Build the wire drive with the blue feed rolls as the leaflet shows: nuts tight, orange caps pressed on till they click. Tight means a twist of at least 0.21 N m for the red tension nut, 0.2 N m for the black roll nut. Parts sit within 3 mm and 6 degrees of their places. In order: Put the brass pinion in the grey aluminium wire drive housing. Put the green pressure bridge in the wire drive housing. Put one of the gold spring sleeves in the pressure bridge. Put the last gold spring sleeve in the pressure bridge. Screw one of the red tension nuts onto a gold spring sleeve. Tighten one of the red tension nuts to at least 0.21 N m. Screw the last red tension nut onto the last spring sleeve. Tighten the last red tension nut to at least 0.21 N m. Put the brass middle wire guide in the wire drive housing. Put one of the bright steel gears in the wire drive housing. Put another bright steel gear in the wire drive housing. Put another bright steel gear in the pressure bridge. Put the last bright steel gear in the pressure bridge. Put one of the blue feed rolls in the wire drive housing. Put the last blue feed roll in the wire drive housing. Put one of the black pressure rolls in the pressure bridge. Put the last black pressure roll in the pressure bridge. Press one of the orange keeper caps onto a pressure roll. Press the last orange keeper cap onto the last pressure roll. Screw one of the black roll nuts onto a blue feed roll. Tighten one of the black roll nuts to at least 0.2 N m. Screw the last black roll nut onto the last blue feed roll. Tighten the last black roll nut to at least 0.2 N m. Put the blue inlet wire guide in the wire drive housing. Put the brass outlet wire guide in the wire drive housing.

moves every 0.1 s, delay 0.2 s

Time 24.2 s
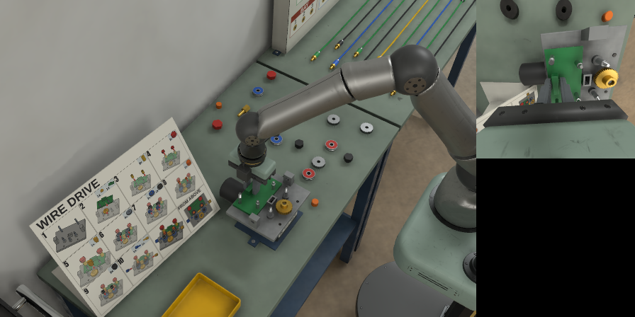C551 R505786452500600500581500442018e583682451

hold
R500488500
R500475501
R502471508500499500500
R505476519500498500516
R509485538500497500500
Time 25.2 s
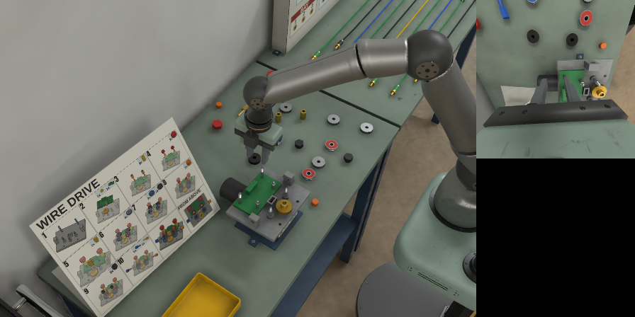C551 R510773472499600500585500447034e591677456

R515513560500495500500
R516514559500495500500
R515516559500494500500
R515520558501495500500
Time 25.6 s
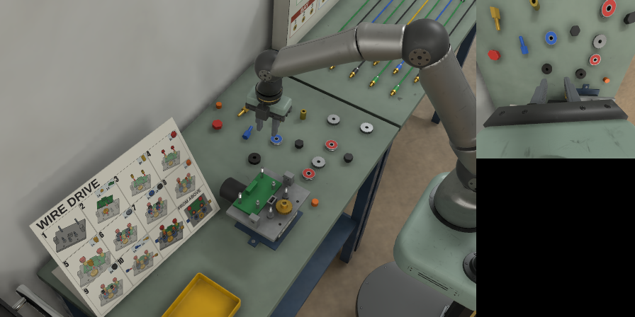C551 R517778498500600500589500454034e592679466

R515523557501495500500e497514532
R513527553500495500500
R512530547500496500500
R508527529
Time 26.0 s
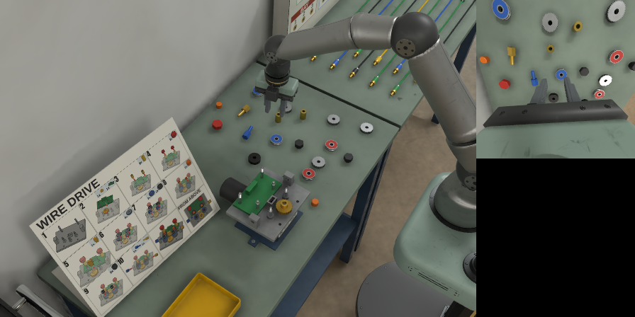C551 R524787524500600500592500462034e591684479

R504522514
R501512504
R500504501500499500500
hold
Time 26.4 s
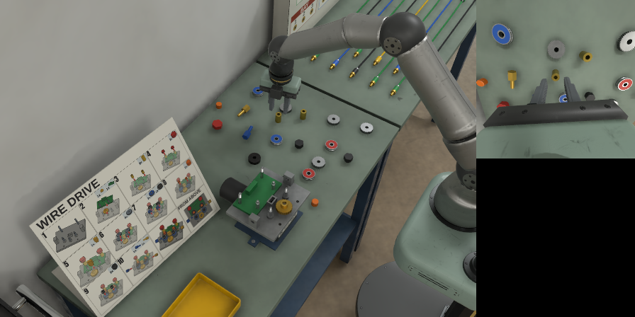C551 R527798535500600500593500464034e588691489

hold
R500510500
R501519500
R500519500
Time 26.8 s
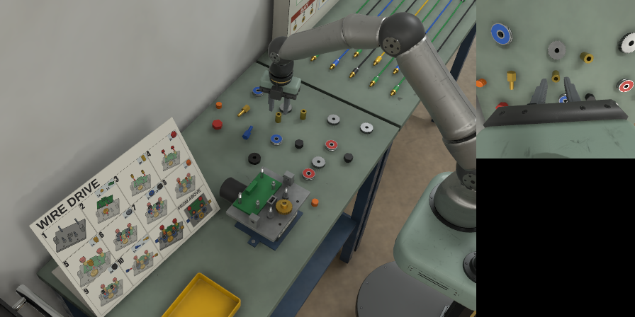C551 R527799535500600500594500465034e588692489

R500512500
R500506500
hold
hold
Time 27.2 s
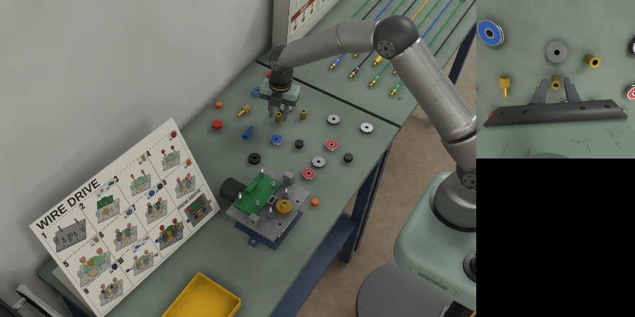C551 R527806535500600500594499465034e586695491

R500500500500500500467
hold
hold
hold
hold
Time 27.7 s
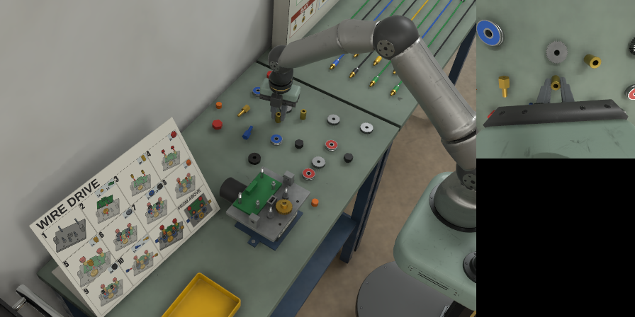C551 R527806535500600500594500465018e585695491

hold
R500490499
R499480495
R494472482
R489469467
R486468456
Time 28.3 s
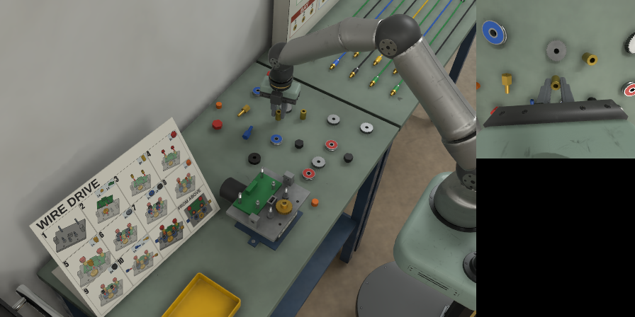C551 R527802534500600500594500465018e587692490

R485471451500500500500
R484474448
R484476447
R483477446
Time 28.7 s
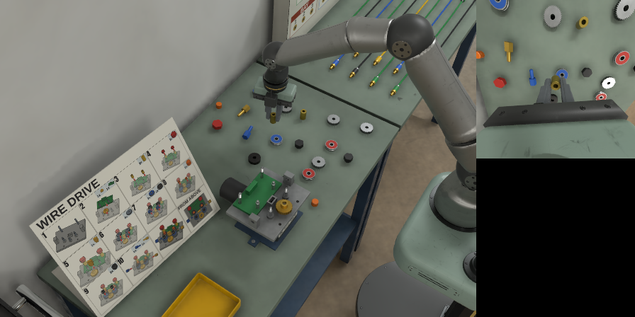C551 R521789516500600500594500465018e589684478

R483478446
R483480446
R483481445e500496481
R483482445e498498482
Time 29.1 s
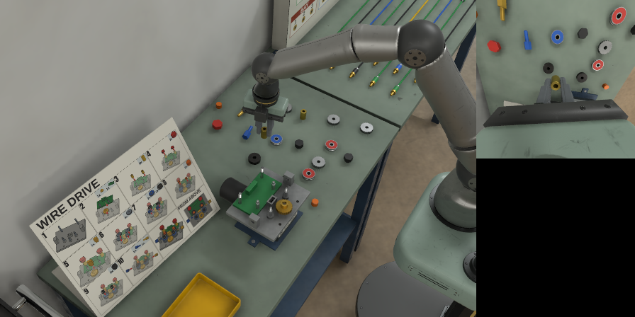C551 R513778493500600500594500465018e590680466

R483483444e496500481
R482486443
R482489444
R484495449
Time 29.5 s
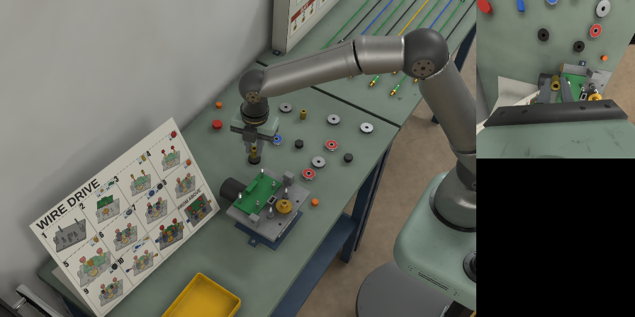C551 R505770468500600500594500465018e589679457

R487501456
R492509472
R496514488
R499510498
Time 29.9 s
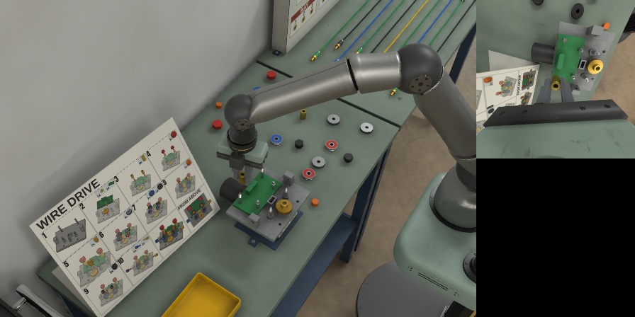C551 R498767446500600500594500465018e584681449

R500503500
hold
hold
hold
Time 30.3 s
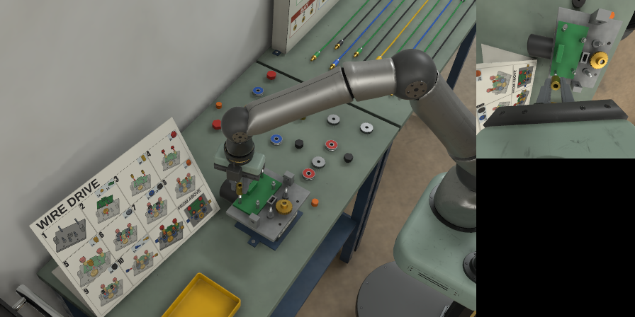C551 R497771442500600500594500465018e582683448

R500500500
R500501500
R500503500
R500505500
R500506500
R500505500
R500505500
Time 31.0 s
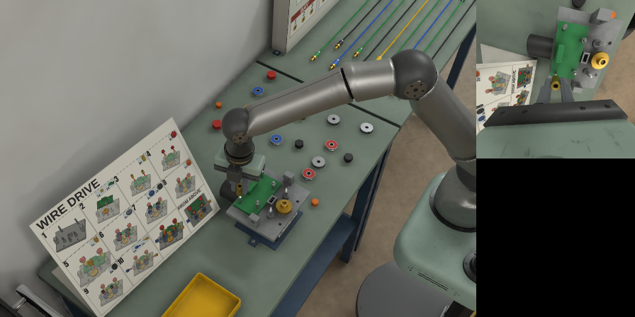C551 R497773442500600500594500465018e582683448

R500505500
R500505500
R500505500
R500505500
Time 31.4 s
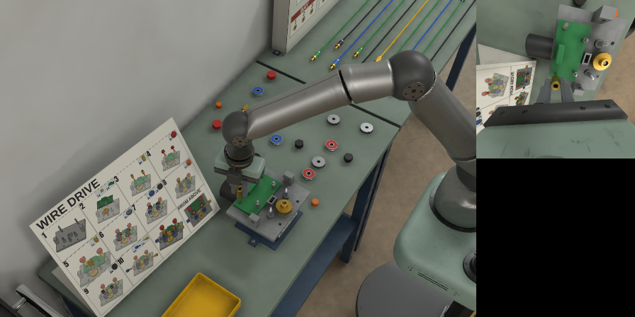C551 R497775442500600500594500465018e581684448

R500505500
R500505500
R500505500
R500505500
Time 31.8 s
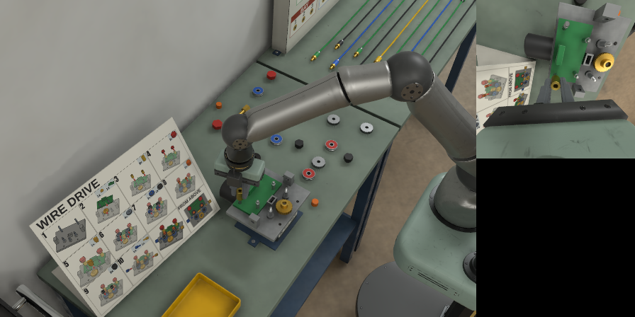C551 R497777442500600500594500465018e581684448

R500506501
R500506500
R500505500
R500505500
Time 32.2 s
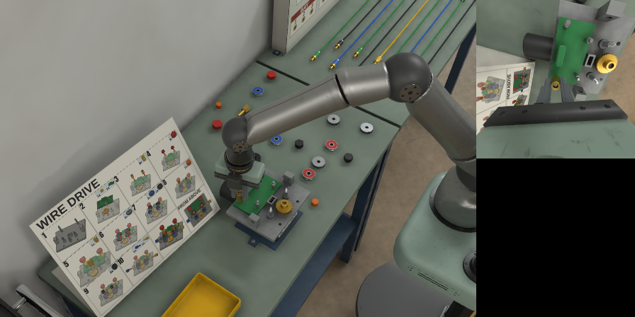C551 R497780442500600500594500465018e580685448

R500505500
R500505500
R500504500
R500503500
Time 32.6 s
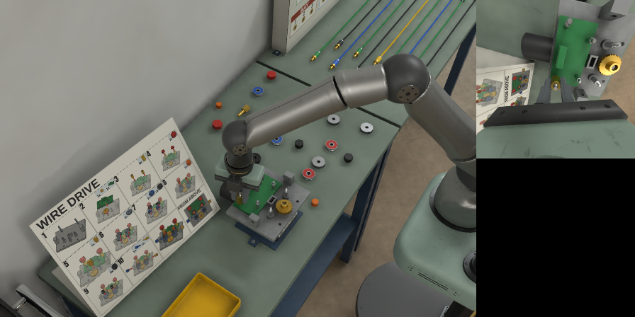C551 R497782442500600500594500465018e579686448

hold
hold
R500501500500500500510
R500501500500500500505
R500500500
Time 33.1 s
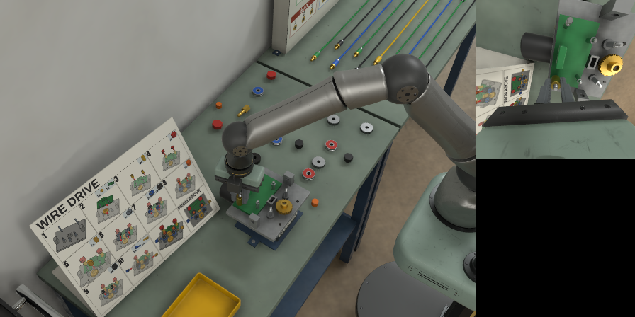C551 R497783442500600500594500465018e579686448

hold
hold
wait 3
R500488500
R500477500
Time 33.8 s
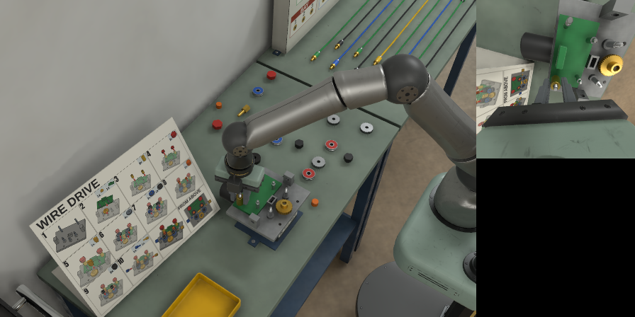C551 R497783442500600500594500465023e579686448

R501472502
R504474508500500500511
R512481524
R520491540
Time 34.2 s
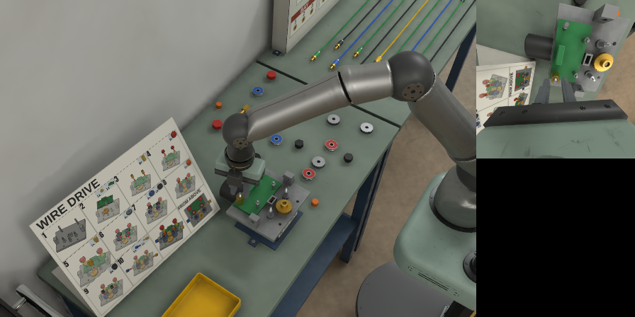C551 R497775443500600500594500465023e581683448

R524499550
R526504554
R528507555
R528510555
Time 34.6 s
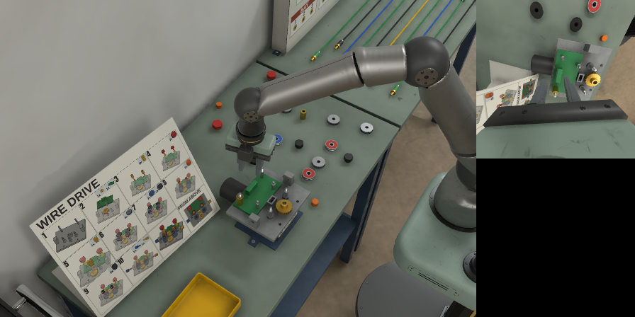C551 R505770458500600500594500465034e589678453

R527511555
R527512555
R527513554e508500522
R527515554
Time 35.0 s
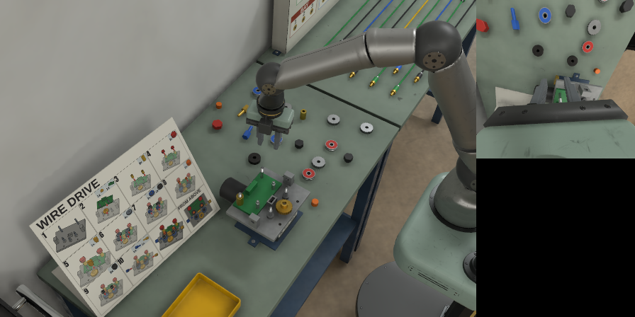C551 R518774483500600500594500465034e596675461

R527517554
R526517553
R527519553
R526521552
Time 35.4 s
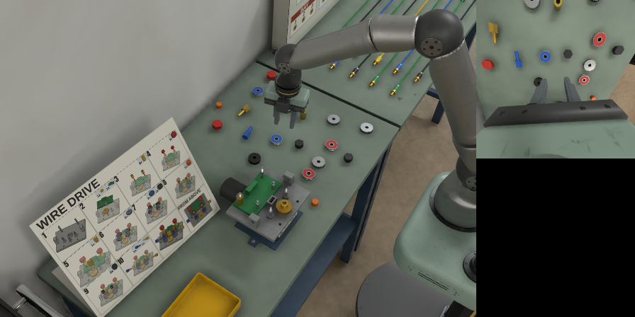C551 R530781507500600500594500465034e599676471

R524524549
R522526544
R515524530
R508520515
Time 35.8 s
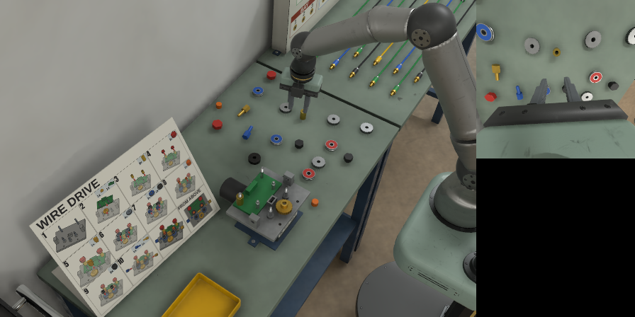C551 R542790530500600499594500465034e599680482

R502511505
hold
R500500499
hold
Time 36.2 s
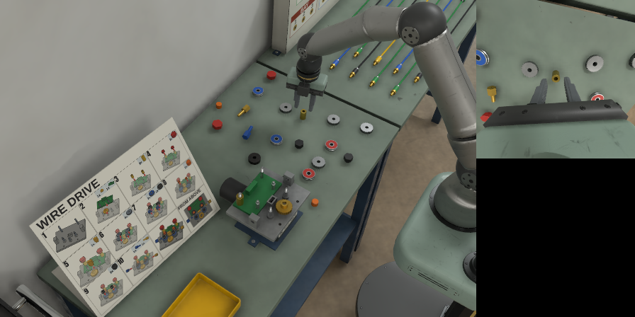C551 R546799538500600499594500465034e597684489

hold
hold
R500510500
R500519500
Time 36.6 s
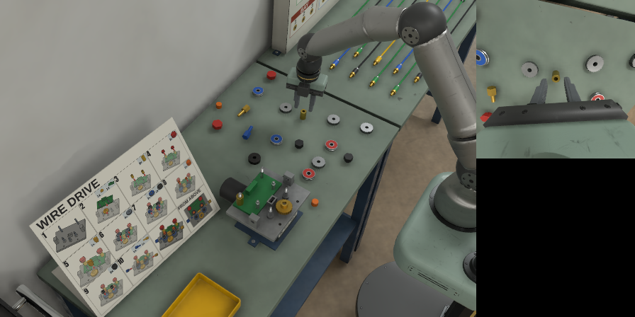C551 R546799538500600500594500465034e597684488

R500519500
R500512500
R500506500
hold
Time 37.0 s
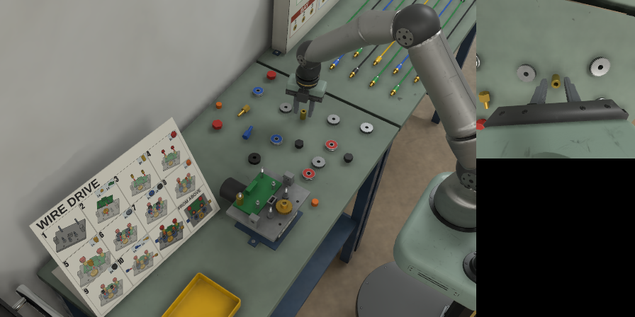C551 R546805538500600500594500465034e595687490

hold
R500500500500500500466
hold
hold
hold
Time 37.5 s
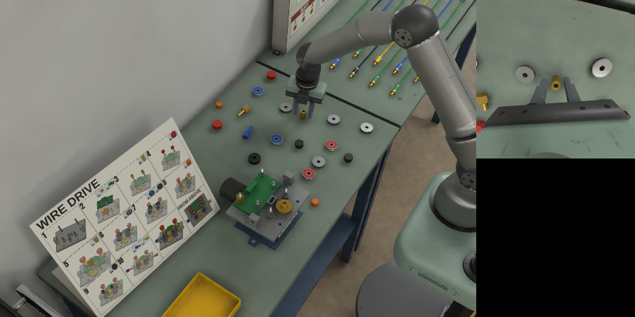C551 R546806538500600500594500465023e594687491

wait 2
R500490499
R498480496
R493472483
R486469469
